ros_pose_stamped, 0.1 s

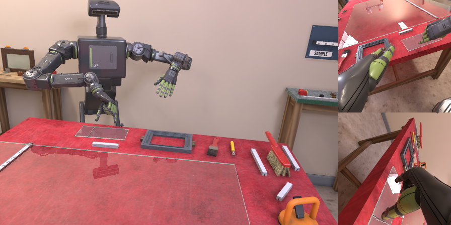R 522 -26 43, 54 -21 -82, 38 92 1, 54, tips 14 0 126, 15 93 127, 6 44 73, -10 40 65, -21 39 59. L 417 271 147, -16 -40 -90, -94 35 1, 29, tips 55 -104 75, 27 -143 97, 5 -153 102, -18 -145 97, -40 -124 84. Base. Camera 1873 -162 593, -89 30 -35, 30 95 7
right_pose: {position: {x: 0.5225, y: -0.0257, z: 0.0427}, orientation: {x: 0.188, y: 0.934, z: -0.055, w: 0.298}}
right_gripper: {position: 0.0536}
right_thumb: {thumb_x: 0.0140, thumb_y: 0.0000, thumb_z: 0.1261}
right_index: {index_x: 0.0150, index_y: 0.0934, index_z: 0.1272}
right_middle: {middle_x: 0.0062, middle_y: 0.0438, middle_z: 0.0731}
right_ring: {ring_x: -0.0098, ring_y: 0.0403, ring_z: 0.0653}
right_little: {little_x: -0.0211, little_y: 0.0393, little_z: 0.0588}
left_pose: {position: {x: 0.4173, y: 0.2714, z: 0.1474}, orientation: {x: 0.558, y: -0.800, z: 0.120, w: 0.183}}
left_gripper: {position: 0.0293}
left_thumb: {thumb_x: 0.0553, thumb_y: -0.1039, thumb_z: 0.0747}
left_index: {index_x: 0.0270, index_y: -0.1432, index_z: 0.0969}
left_middle: {middle_x: 0.0047, middle_y: -0.1532, middle_z: 0.1017}
left_ring: {ring_x: -0.0177, ring_y: -0.1448, ring_z: 0.0974}
left_little: {little_x: -0.0399, little_y: -0.1243, little_z: 0.0838}
base: {forward: 0.0000, left: 0.0000, turn_left: 0.000}

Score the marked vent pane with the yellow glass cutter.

right_pose: {position: {x: 0.5255, y: -0.0270, z: 0.0730}, orientation: {x: 0.188, y: 0.935, z: -0.056, w: 0.297}}
right_gripper: {position: 0.0621}
right_thumb: {thumb_x: 0.0146, thumb_y: -0.0073, thumb_z: 0.1244}
right_index: {index_x: 0.0151, index_y: 0.1015, index_z: 0.1252}
right_middle: {middle_x: 0.0062, middle_y: 0.0437, middle_z: 0.0748}
right_ring: {ring_x: -0.0103, ring_y: 0.0403, ring_z: 0.0658}
right_little: {little_x: -0.0211, little_y: 0.0388, little_z: 0.0593}
left_pose: {position: {x: 0.4172, y: 0.2712, z: 0.1474}, orientation: {x: 0.558, y: -0.800, z: 0.120, w: 0.183}}
left_thumb: {thumb_x: 0.0554, thumb_y: -0.1043, thumb_z: 0.0750}
left_index: {index_x: 0.0269, index_y: -0.1438, index_z: 0.0965}
left_ring: {ring_x: -0.0182, ring_y: -0.1453, ring_z: 0.0976}
left_little: {little_x: -0.0397, little_y: -0.1244, little_z: 0.0841}
base: {forward: 0.0000, left: 0.0003, turn_left: 0.000}
